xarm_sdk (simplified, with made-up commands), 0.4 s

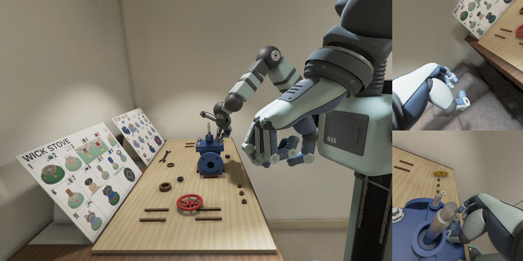R 433 -357 137, 23 -25 -94, -74 -67 0, 15, tips 13 19 90, 14 59 91, 5 36 62, -8 34 55. L 557 293 298, -1 0 -100, -98 20 1, 11, tips 14 -22 91, 14 -57 92, 5 -36 62, -8 -34 55. Base. Camera 707 509 417, -18 -95 -24, -98 20 -6
right.set_servo_cartesian([432.9, -356.7, 137.5, -180.0, -19.8, -47.7])
right.set_gripper_position(162)
right.move_thumb(13.5, 19.5, 90.0)
right.move_index(14.0, 58.8, 91.3)
right.move_middle(5.4, 36.1, 61.9)
right.move_ring(-8.4, 33.6, 55.2)
left.set_servo_cartesian([557.2, 293.2, 298.3, 179.5, -0.3, -101.4])
left.set_gripper_position(120)
left.move_thumb(13.9, -22.5, 90.6)
left.move_index(14.3, -56.6, 91.6)
left.move_middle(5.0, -36.3, 62.2)
left.move_ring(-8.1, -33.7, 55.0)
base.move(0.0, 0.0, 0.0)

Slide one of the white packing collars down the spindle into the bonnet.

right.set_servo_cartesian([425.8, -346.3, 168.4, -180.0, -19.8, -47.7])
right.set_gripper_position(165)
right.move_thumb(13.6, 19.7, 90.0)
right.move_index(13.8, 58.6, 91.3)
right.move_middle(5.4, 36.2, 62.1)
right.move_ring(-8.9, 33.7, 54.6)
left.set_gripper_position(121)
left.move_thumb(13.9, -21.8, 90.8)
left.move_index(13.8, -56.4, 91.3)
left.move_middle(5.0, -36.4, 62.3)
left.move_ring(-8.1, -33.7, 55.1)
base.move(0.0, -0.1, 0.0)
